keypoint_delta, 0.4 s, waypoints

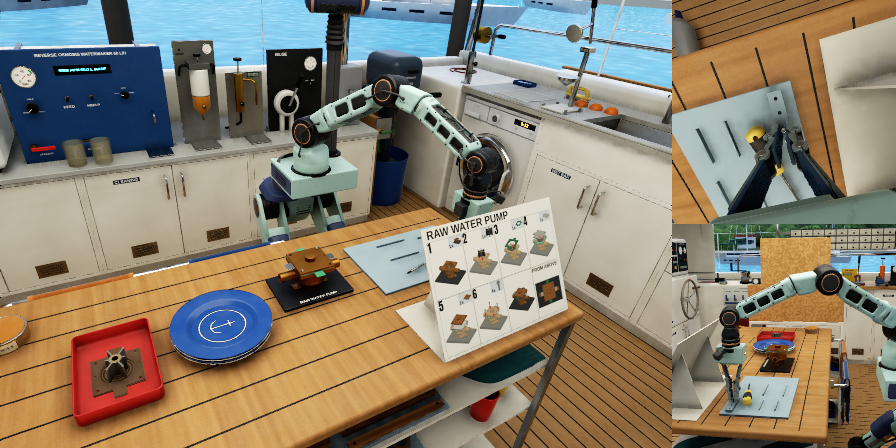R 407 694 1074, 1 100 0, 47 0 -88, 8. Base. Camera 745, 2 50 87, 100 -5 0

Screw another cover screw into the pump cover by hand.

R492421499503501493496501506 B500500500
